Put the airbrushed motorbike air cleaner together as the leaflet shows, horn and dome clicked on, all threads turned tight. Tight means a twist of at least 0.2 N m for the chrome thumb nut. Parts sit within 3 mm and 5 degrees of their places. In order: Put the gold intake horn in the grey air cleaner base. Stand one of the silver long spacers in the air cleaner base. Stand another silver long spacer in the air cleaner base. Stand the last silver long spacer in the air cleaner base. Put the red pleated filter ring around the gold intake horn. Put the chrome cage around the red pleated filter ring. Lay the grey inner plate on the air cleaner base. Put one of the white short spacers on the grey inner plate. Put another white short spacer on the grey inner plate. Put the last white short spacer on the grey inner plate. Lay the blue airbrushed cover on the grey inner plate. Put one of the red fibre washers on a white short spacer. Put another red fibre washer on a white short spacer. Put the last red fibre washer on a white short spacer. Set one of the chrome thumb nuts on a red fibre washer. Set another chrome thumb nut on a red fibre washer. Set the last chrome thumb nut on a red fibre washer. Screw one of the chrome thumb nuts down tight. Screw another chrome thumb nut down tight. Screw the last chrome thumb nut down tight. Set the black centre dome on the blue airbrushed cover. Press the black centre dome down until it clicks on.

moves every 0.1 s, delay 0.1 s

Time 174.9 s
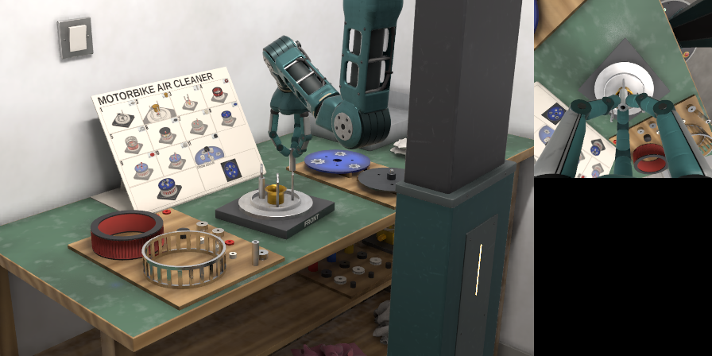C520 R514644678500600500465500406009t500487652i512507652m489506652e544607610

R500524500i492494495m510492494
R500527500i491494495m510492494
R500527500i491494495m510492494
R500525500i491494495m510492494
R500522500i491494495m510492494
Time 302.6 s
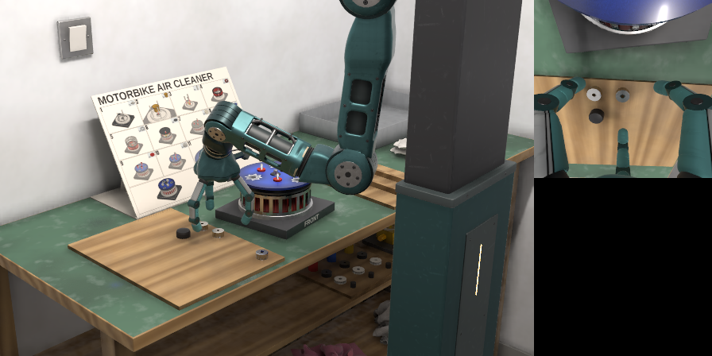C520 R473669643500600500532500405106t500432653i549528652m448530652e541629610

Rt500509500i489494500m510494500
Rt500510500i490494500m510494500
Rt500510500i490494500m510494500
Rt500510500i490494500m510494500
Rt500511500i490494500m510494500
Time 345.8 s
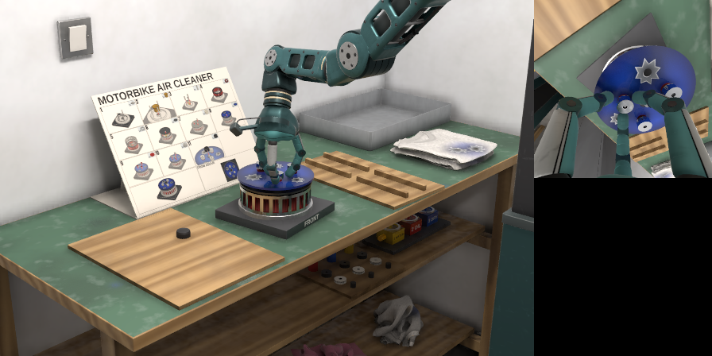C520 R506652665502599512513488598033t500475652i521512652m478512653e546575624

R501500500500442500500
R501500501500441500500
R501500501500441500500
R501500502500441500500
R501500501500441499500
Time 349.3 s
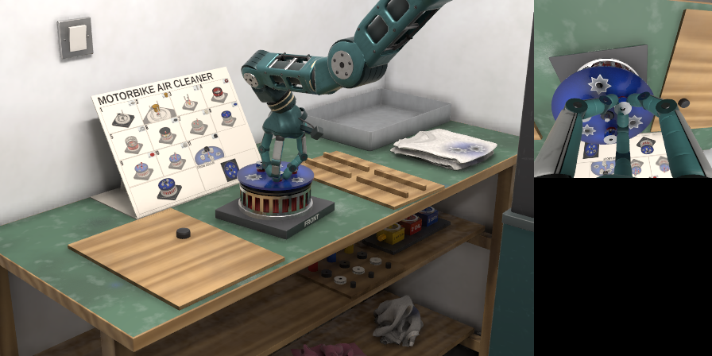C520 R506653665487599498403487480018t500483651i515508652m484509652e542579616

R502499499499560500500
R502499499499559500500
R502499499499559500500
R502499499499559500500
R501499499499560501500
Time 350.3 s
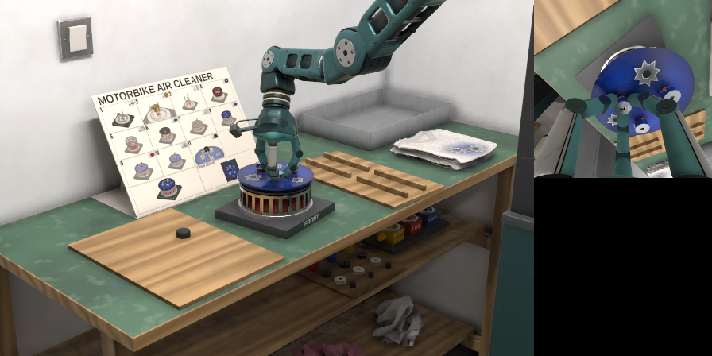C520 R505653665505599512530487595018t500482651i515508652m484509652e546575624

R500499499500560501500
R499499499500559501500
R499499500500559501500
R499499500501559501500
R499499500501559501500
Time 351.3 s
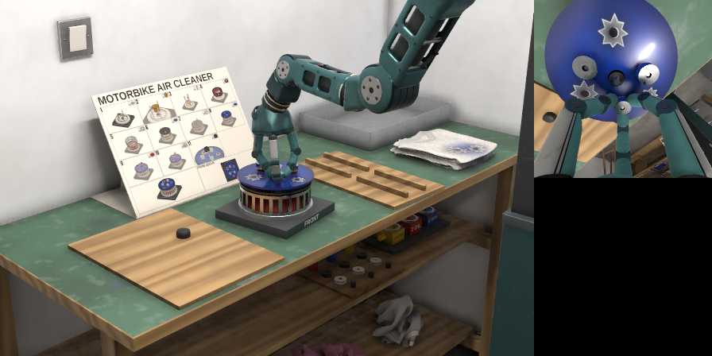C520 R506653666510599492581488443018t500482651i514508652m484509652e556589609

hold
Ri480488488m523488486
Ri481488488m523488486
Rt500517492i481488488m523488486
Rt500514494i484490491m519490489
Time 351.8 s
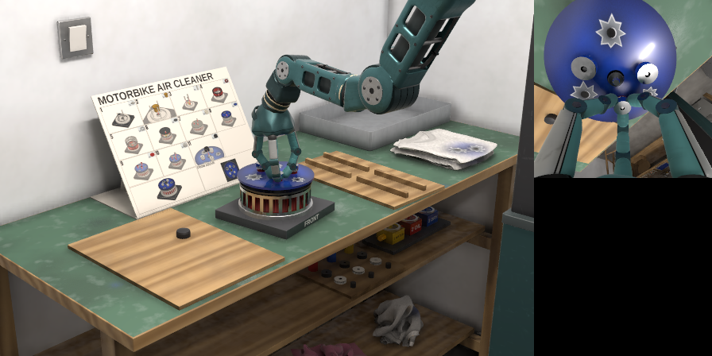C520 R506653666510599493581488442018t500482651i514508652m485509652e556589608

R500499499500499500500t500505498i494496497m508496497
R500499499500498500500t500499500i501500500m499500500
R499499500500495500500t500499500
R499498500500490500500t500498500i501501500m499501500
R499498499500473500500t500498499i501501499m498501499
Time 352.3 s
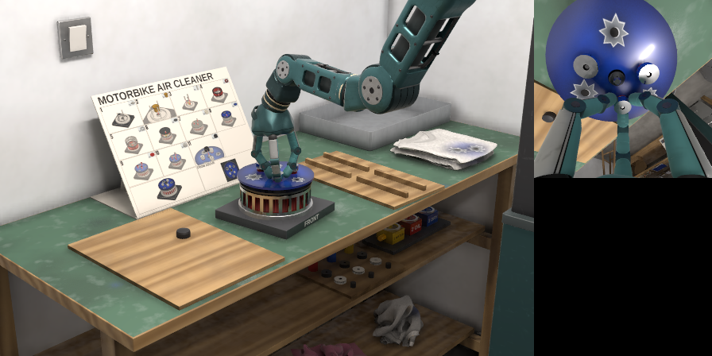C520 R506653666510599493584488447022t500480652i517510653m483510653e556589608

R499499499500455500500t500496499i502501499m497502499
R499500499500444500500t500497500i502501499
R499500499500441500500t500499500m498501500
R500499499500441500500i502501500
R500499499499441500500t500501500m499501500
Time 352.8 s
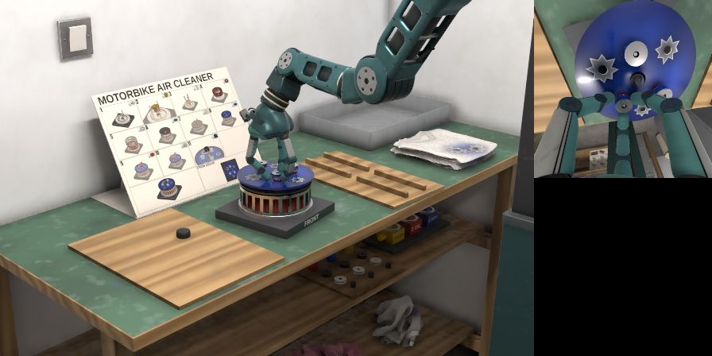C520 R505652665512599504595487527029t500476652i519511652m480512652e554586614

R501500499499442500500
R501500499499441501500t500500501m499501501
R501500499500441501500t500499501i501501501
R501499500500442500500
R502499500500442500500t500499500
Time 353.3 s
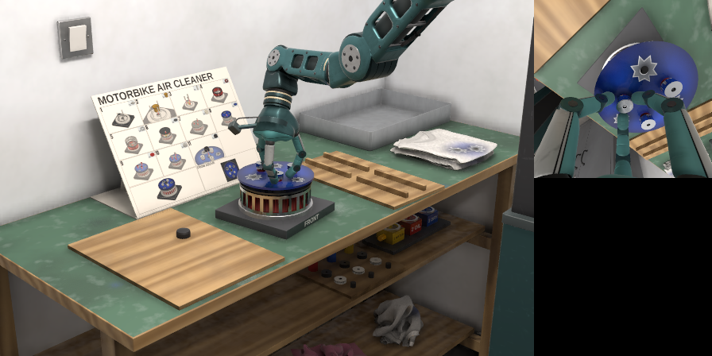C520 R506652665503599512525488596031t500476652i521512652m479512653e548578623

R502499501500442500500t500499500
R501500500500441500500
R500500501500441500500
R501500500500441499500
R501499501500442499500
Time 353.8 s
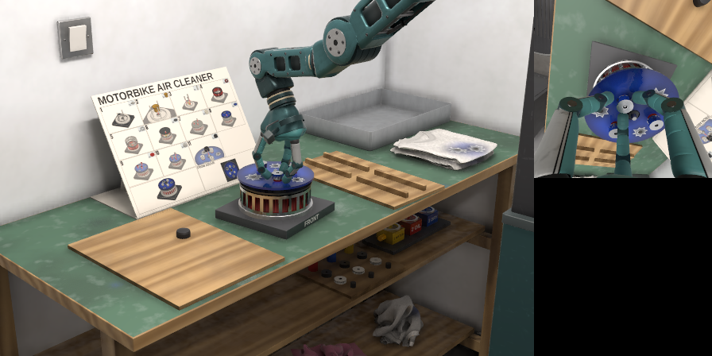C520 R506652665491599509430487571032t500475652i521512653m479512653e540571626

R501500501500441500500
R500500502500442500500
R500501501500442500500
R499500501500441500500
R500500501500441500500
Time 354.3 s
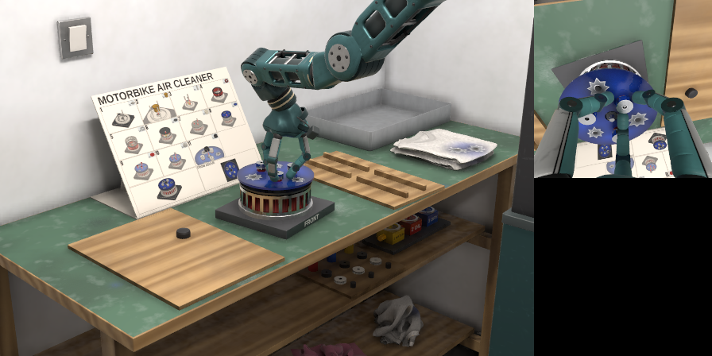C520 R506652666488599496404487476032t500475652i521512653m479512653e541576619

R499500501501441500500
R499500501501442500500
R499500500500442500500
R499500500500441500500
R499501500500441500500
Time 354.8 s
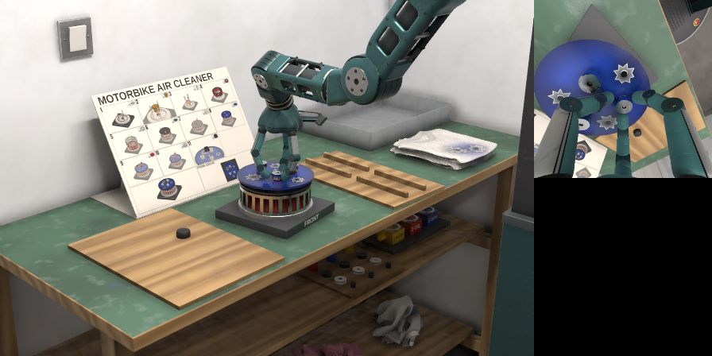C520 R506652666497599488472487405032t500475652i521512653m479512653e548585610

R499501499500442501500
R500502499500444501500
R500501499501463501500
R501501500501484500500
hold
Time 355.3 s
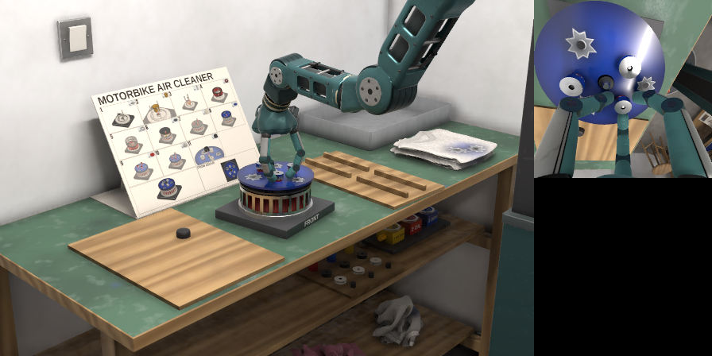C520 R505652666506599490553488416032t500476652i521512653m479512653e555589607

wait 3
Rt500499501
hold
hold
Rt500504500i495497500m505497500
R500501500500502500500t500505500
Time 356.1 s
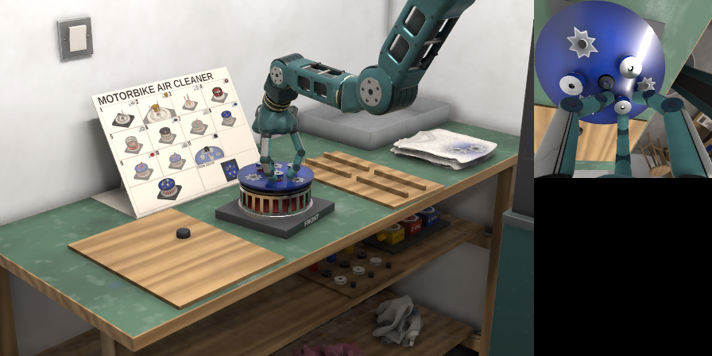C520 R506652666506599490553488416032t500476653i521512653m479512653e555589607

R500501500500506500500t500506500i495497500m505497500
R500500500499512500500t500505500i495497500m505497500
R501500501499529500500t500500499i495497500m501499500
R501501501499546499500t500504498i495497497m505497497
R501501501500556499500t500511495i488493492m514492492
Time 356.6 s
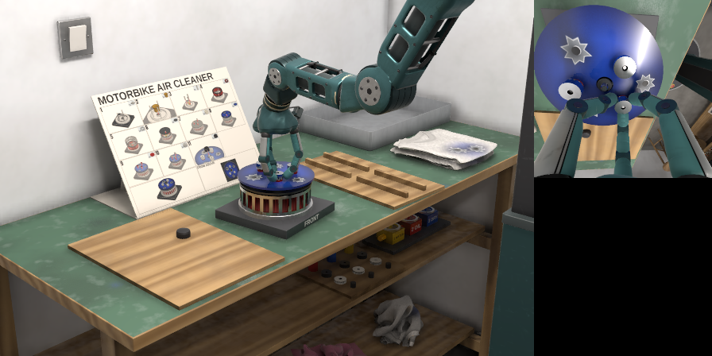C520 R506652666504599488535487407021t500481653i516509654m483510654e554589607

R501500501501558500500t500517492i481489487m523487486
R501500501501559500500t500518491i478488486m525485484
R501499500500560500500
R501499500500559499500t500516492
R501499500500559499500
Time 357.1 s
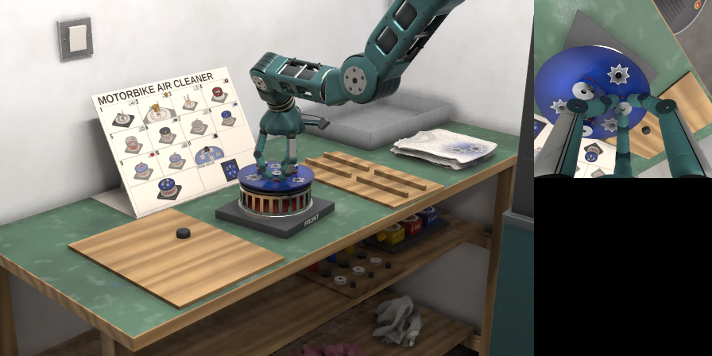C520 R506653665492599490440487421018t500484651i514508652m483510653e547584611

R501499500500559500500m524486485
R501499500499559500500
R501499500499559500500i479489487m525485484
R501499500499559500500
R501499500499559500500
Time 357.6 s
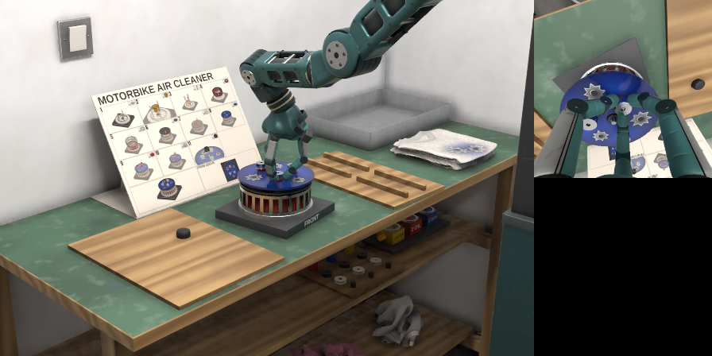C520 R506653665488599502401488511018t500484651i514508652m483510653e539574620

R501499499499559500500i478489487
R501499499500560501500i478489487
R501499499500560501500i478489486
R501499500499560501500i478489486
R500499500499559501500i478489486
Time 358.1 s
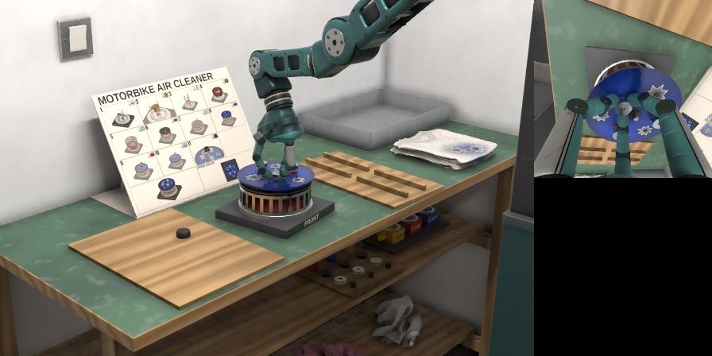C520 R505653665496599512459487590018t500484651i514508652m484509653e541571626

R500499500500560501500i478489486
R500499500500560501500i478489486
R500499500500560501500i478490486
R500499500500559501500i477490486
R501499500500559501500i477490486
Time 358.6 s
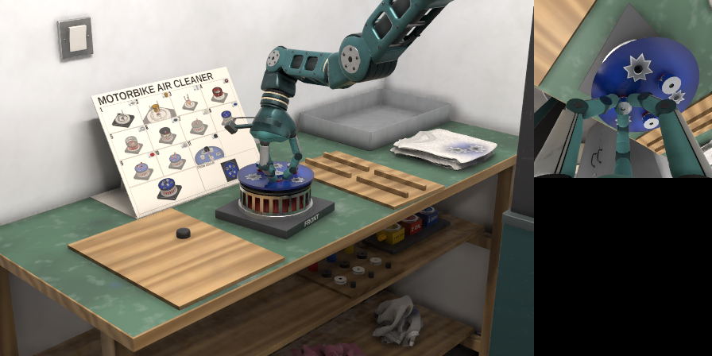C520 R505653665509599510558487581018t500484651i514508652m484509653e549579622

R501499500501559501500i477490486
R501499500501560501500i477490486
R501499500501560501500i477490486
R501499499501559501500i477490486
R502499499501555501500i477490486
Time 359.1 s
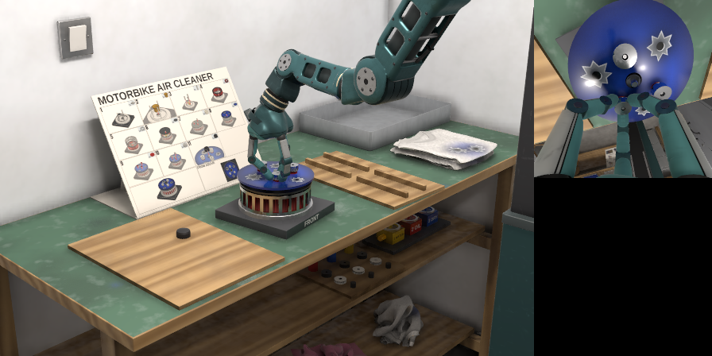C520 R505653666513599498599487491018t500483652i514508652m484509653e555587613

R501499499501536501500i477490486
R500499498501515500500i477491486m525486483
R500499498i477491486
R500499498500500500500i477491486
Rt500512494i482493490m520489488
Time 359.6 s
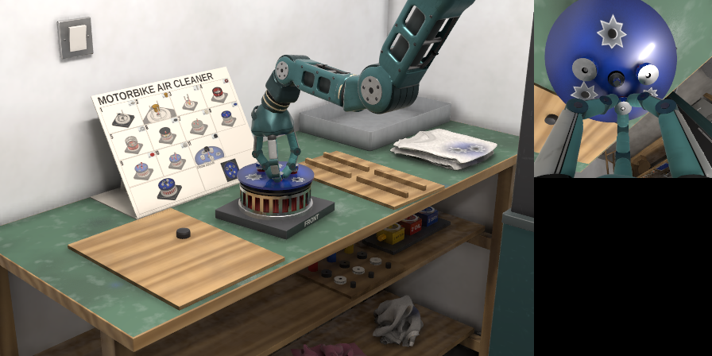C520 R505653666510599493581488442018t500483652i514508652m484509653e556589608

R500499498500499500500t500504498i494497497m507496497
R500499498500497500500t500499500i501500500m499500500
R500499498500494500500t500499500i501501500
R499499499500488500500t500499500i501501500m499501500
R498499498499471500500t500498500i502501500m498501500
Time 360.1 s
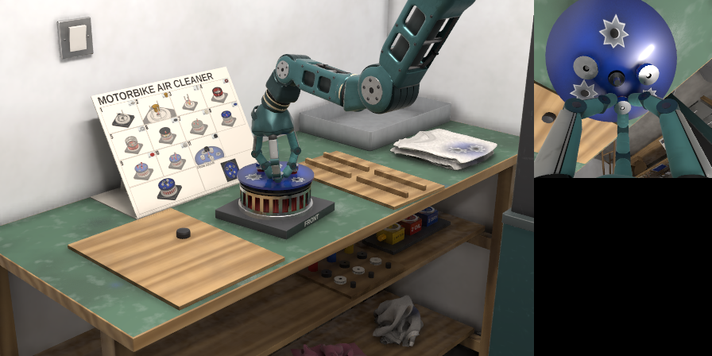C520 R506653666511599494584488447022t500481652i516509652m482510653e556589609

R498499498499453500500t500496500i505503500m496502500
R498499498500443501500t500495500
R499499499500441501500t500495500i504502500
R500499499500441501500t500498500
R500499500499442501500m500500499
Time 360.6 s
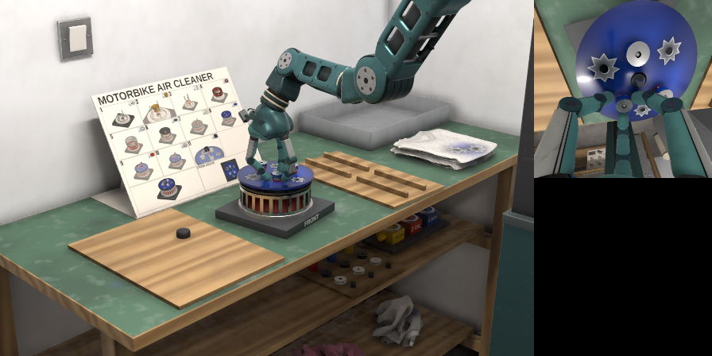C520 R505652665512599504595487529033t500475652i521512652m478512653e554586614

R500500499499441500500
R501500499500441500500
R501500499500441500500
R501499500500442500500
R502499500499442500500
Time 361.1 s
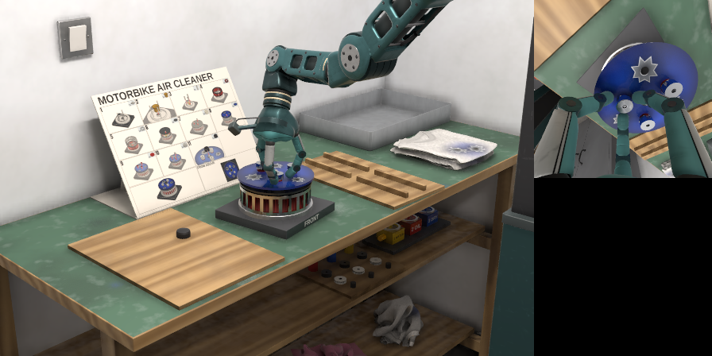C520 R506652665503599512523487597033t500475652i521512652m479512652e547577623

R502500500499442500500
R501500500500441500500
R501500500500441500500
R501499501500441500500
R501499501500441500500
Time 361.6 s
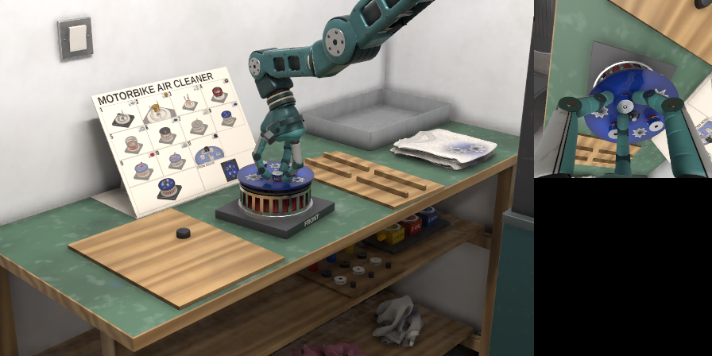C520 R506652665491599508429488569033t500475652i522512652m479512652e540570626

R500500501500441500500
R500500502500442500500
R500500502501442500500
R500500501501441500500
R499500501500441500500
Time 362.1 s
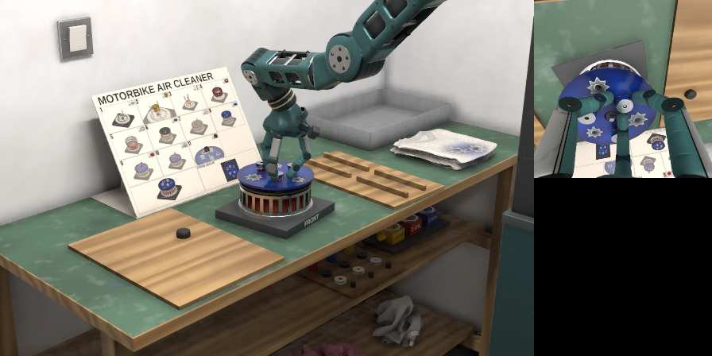C520 R506652666488599497404487474033t500475652i522512652m479512652e541577618

R499500501500441500500
R499501501501442500500
R499501500501442500500
R499500500500442500500
R499500500500441500500
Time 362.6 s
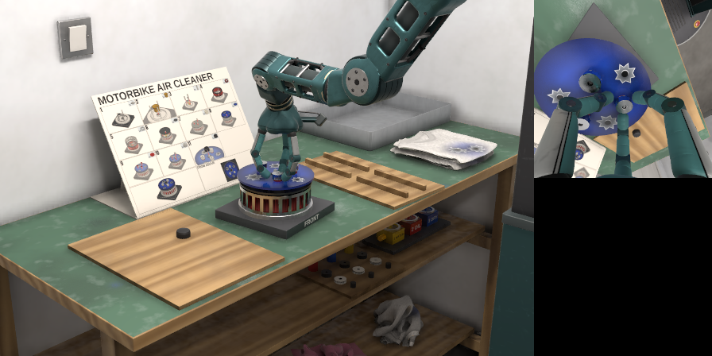C520 R506652666497599488474487404033t500475652i522512652m479512652e548585610

R499501499500441500500
R500502498500445501500
R500501499501465501500
R501501500501486500500
hold
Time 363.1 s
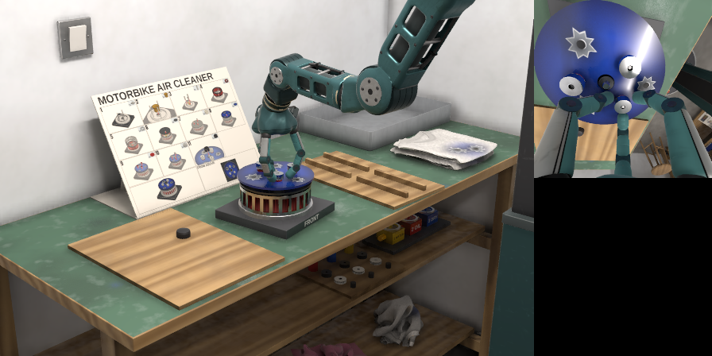C520 R505652666506599490553488416033t500475652i522512652m479512652e555589607

Rt500500501
hold
hold
hold
Rt500499500
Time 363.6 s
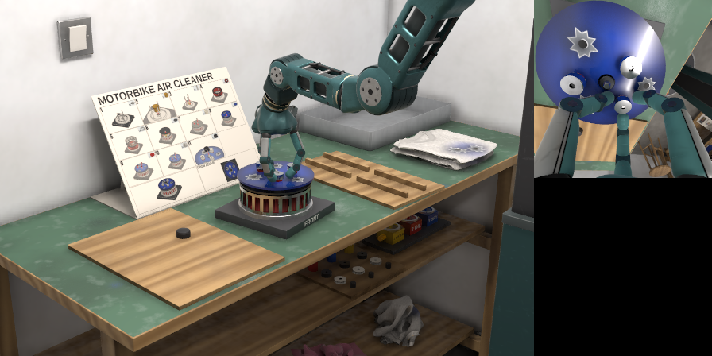C520 R505652666507599490553488416032t500476653i522512652m479512652e555589607

hold
Rt500505500i496498500m503498500
R500501499499501500500t500505500
R500501500499503500500t500505500i496497500m504498500
R500501500500506500500t500505500i495497500m504498500
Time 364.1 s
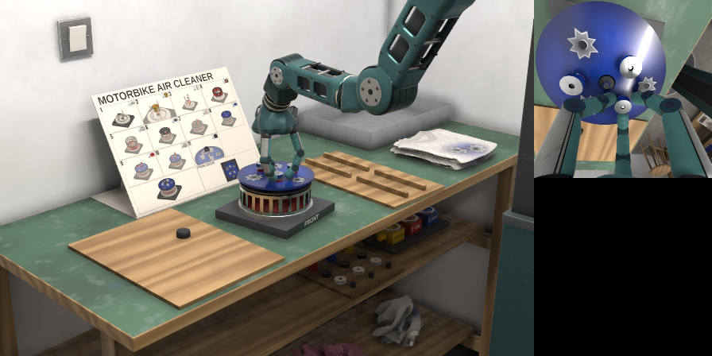C520 R505652665506599490553488416026t500480652i519511653m481511652e555589607

R500501501500516500500t500499500m504498500
R501501500500534500500t500499500i495497500m499500500
R502501501499550499500t500506498i492496496m506496497
R502501501500558499500t500514494i485491491m514492492
R501500500500560499500t500519491i478487485m523487486
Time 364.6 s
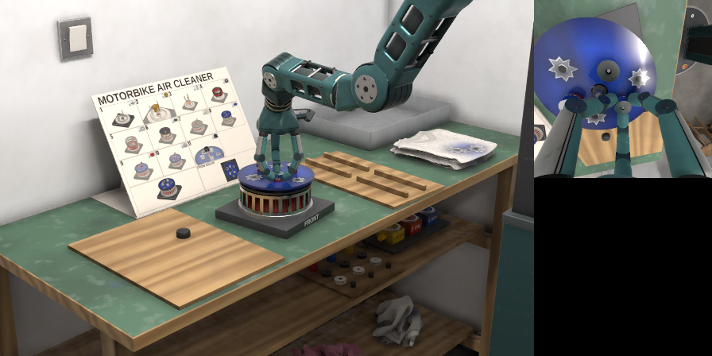C520 R506653666500599487502487401020t500482652i515509653m483510652e552588608

R501500500500559500500
R501500500500559500500
R501499499500559499500
R501499499500559499500
R501499499500559500500
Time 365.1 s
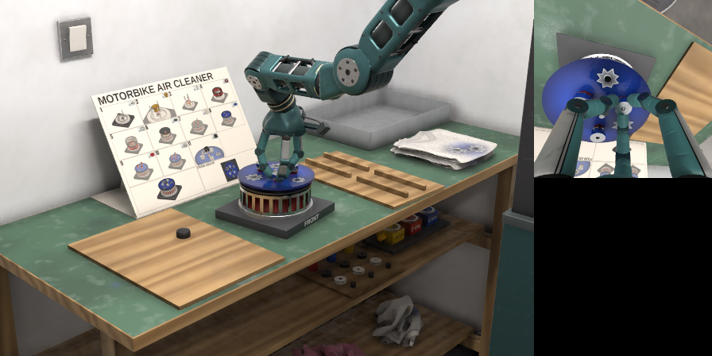C520 R506653665489599494415488448018t500484651i514508652m483510652e544581613

R501499499500559500500
R500499499499559500500
R500499499499559500500
R500499499499559500500
R500499499500559500500
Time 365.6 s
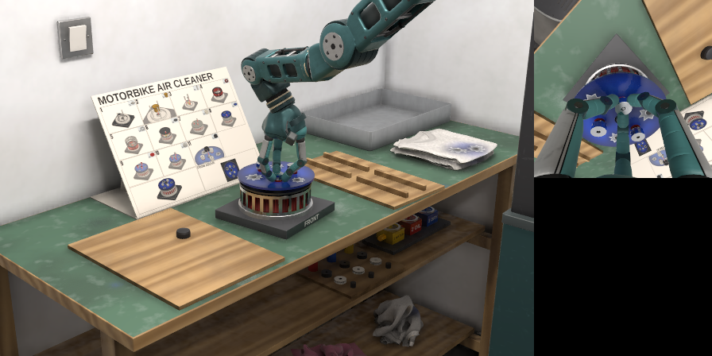C520 R506653665489599506412488546018t500484651i514508652m483510652e539572623

R500499499500559501500
R500499500500559501500
R500499500500560501500
R500499500500560501500
R500499500500560501500
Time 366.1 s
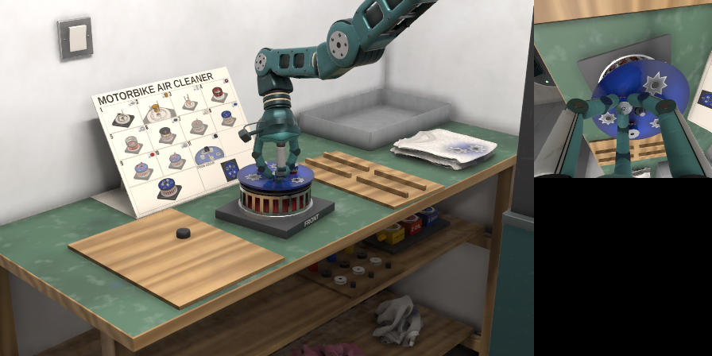C520 R505653665500599513495487599018t500484651i514508652m483510652e542572626

R500499500500559501500
R500499500500559501500t500515492i478489486m522487486
R500499500501560501500i478489486m522487486
R500499500501560501500i478489486m522487486
R500499500501560501500i478489486m522487486
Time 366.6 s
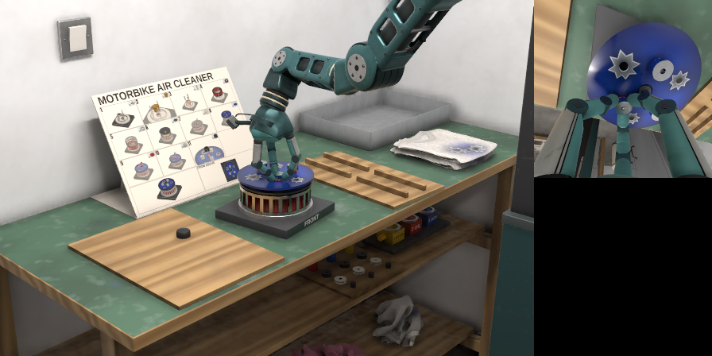C520 R505653665511599506583487555018t500484651i514508652m484510652e551581619

R501499500501560501500i478489486m522487486
R501499500501559500500i478489486m522487486
R502499499501559500500i478489486m522487486
R502499499501551500500i478489486m522487486
R501499499501530501500i478490486m522487486
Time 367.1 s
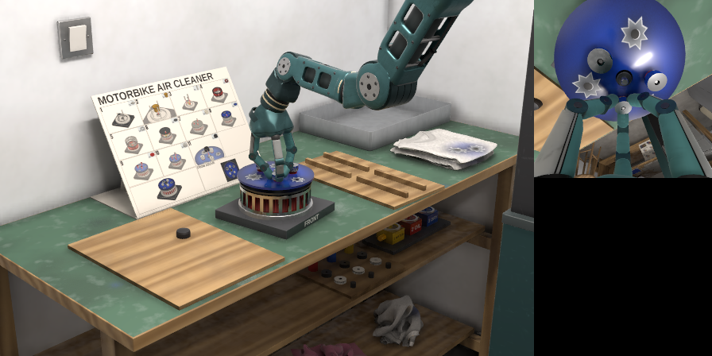C520 R505653666511599494589487457018t500484651i514508652m484509652e555588611

Ri478490486m522487486
Ri478490486
R500499498501500499500i478490486m522487486
Ri478490486m522487486
Ri478490486m522486486
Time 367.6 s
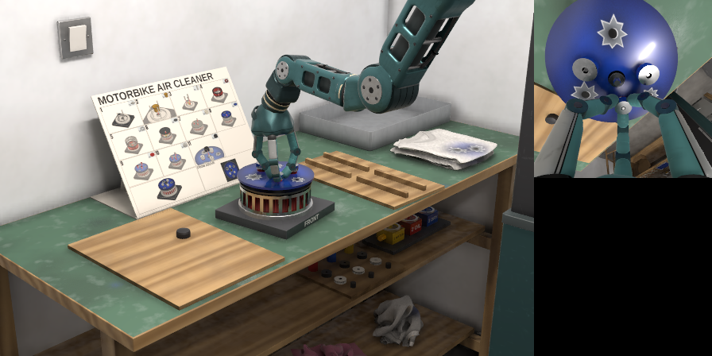C520 R505653666510599493581488442018t500484651i514508652m484509652e556589609

Rt500509496i486493493m514491493
R501499498500498500500t500502499i497499499m503498499
R500499498500496500500t500499500i501500500m499500500
R500499498500493500500t500499500i501501500m499501500
R499499498500484500500t500499499i501501499m498501499
R499499498500465500500t500498499i502501499
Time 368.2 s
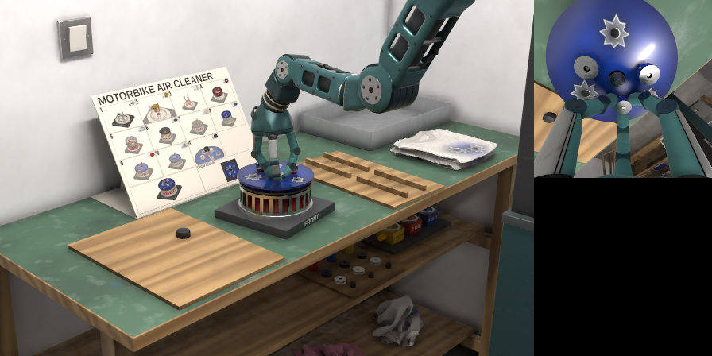C520 R505653666510599493583487446022t500481652i516509653m482510652e556589609

R498499498500448500500t500497499i503502499m497502500
R499499499500441501500m498501500
R499499500500440501500
R500499500500441501500
R500499499500440501500i501500500
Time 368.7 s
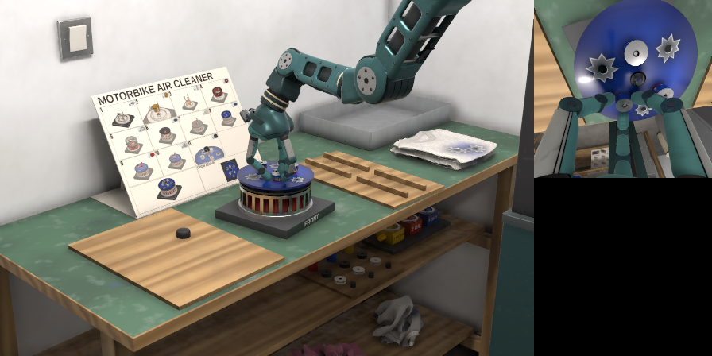C520 R505652665513599503596487526029t500477651i520511652m480512652e554585615

R500500499500440500500t500499501
R501500499500440500500m499501500
R501499499499440500500t500499501i501501501m499501501
R502499500499441500500t500499501
R502499501500441500500
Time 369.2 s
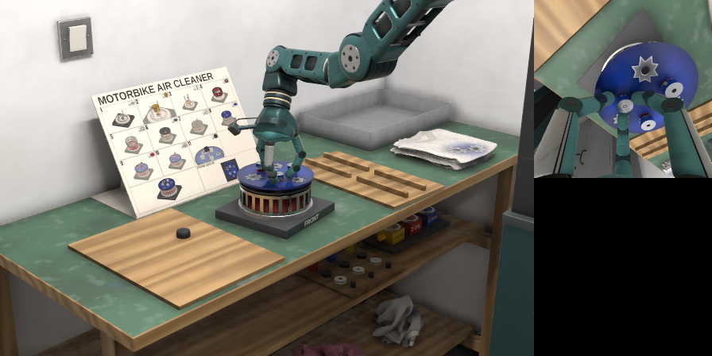C520 R506652665503599512524487596031t500476652i521512652m479512652e547576623

R502500500500441500500
R501500500500440500500
R501500500500440500500
R500500501500440500500
R501500501500441499500
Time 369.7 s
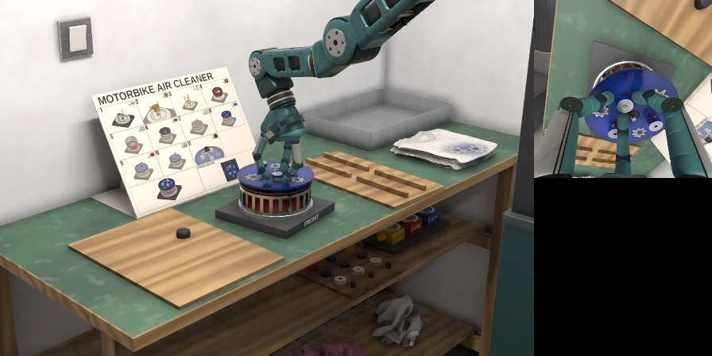C520 R506652665490599509428487569033t500475653i521512653m478512653e540571625

R500500502500441500500
R500500502500440500500
R500500502501440500500
R500500501501440500500
R499500500500441500500
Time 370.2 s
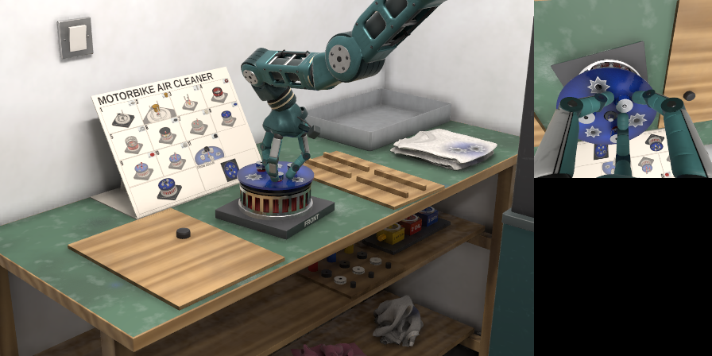C520 R506652666488599496405487472033t500475653i521512653m478512653e542578617

R499500501500441500500
R499501501500441500500
R499501500500440500500
R499501498501440501500
R499502498501449501500
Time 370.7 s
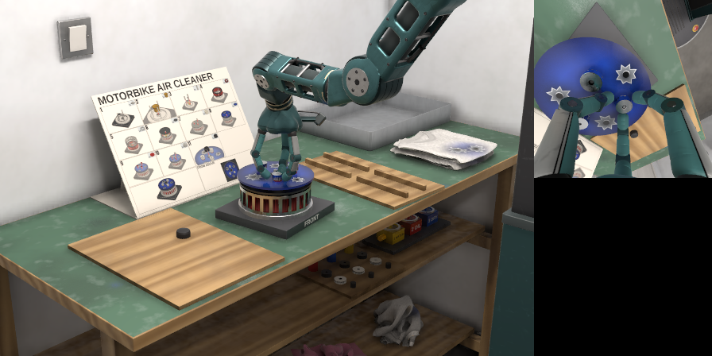C520 R506652666498599487478487403033t500476653i521512653m478512653e549586609

R500501499501471500500
R500501500t500499500
hold
hold
hold
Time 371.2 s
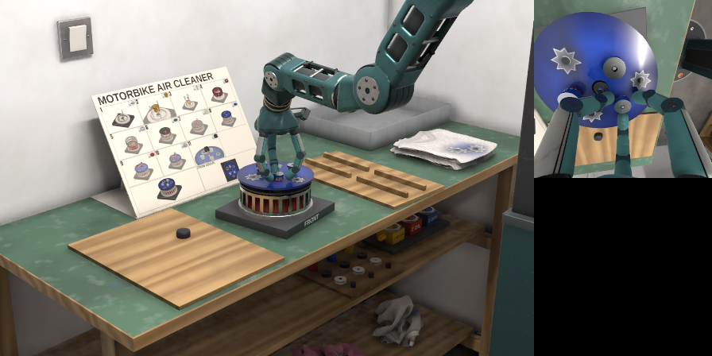C520 R506652666503599489524488404032t500476652i521512653m478512653e553589607

R500501500499501500500t500500501i498499500m502499500
R500501500499502500500t500504501i495497500m505497500
R500501500500505500500
R501501500500512500500t500505500i495497500m505497500
R501501500499529500500t500506500i495497500m505497500
